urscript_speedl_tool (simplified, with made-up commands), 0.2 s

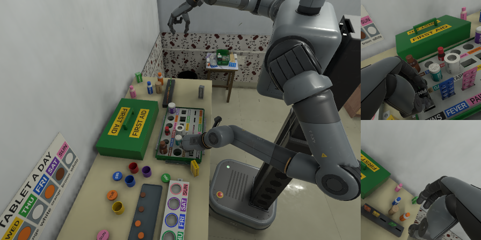R -13 432 1036, 0 100 0, -100 0 10, 44, tips 17 17 123, 26 76 124, 6 77 124, -13 40 66. L 32 740 538, 3 95 32, 99 1 -12, 13, tips 17 -30 123, 25 -60 125, 6 -59 125, -14 -43 56. Base. Camera 833, -2 73 69, 100 2 0

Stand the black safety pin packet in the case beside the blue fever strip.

right: speedl(in_tool([0.000, 0.000, 0.000, 0.00, 0.00, 0.00]), a=5)
right: rq_move(141)
right: set_thumb([0.000, 0.000, 0.000])
right: set_index([0.000, 0.000, 0.000])
right: set_middle([0.000, 0.000, 0.000])
right: set_ring([0.000, 0.000, 0.000])
left: speedl(in_tool([-0.010, -0.007, 0.025, 0.06, 0.02, 0.07]), a=5)
left: rq_move(254)
left: set_thumb([0.000, 0.000, 0.000])
left: set_index([0.000, 0.000, 0.000])
left: set_middle([0.000, 0.000, 0.000])
left: set_ring([0.000, 0.000, 0.000])
set_base([0.000, 0.000, 0.00])
